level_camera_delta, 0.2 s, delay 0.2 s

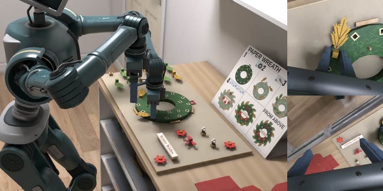R -10 628 1135, 0 100 0, 0 0 100, 110. L 68 892 1412, 2 100 0, 8 0 100, 22. Base. Camera 1778, 2 50 87, 100 -3 0

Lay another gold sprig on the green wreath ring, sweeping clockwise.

L499476516500504500500
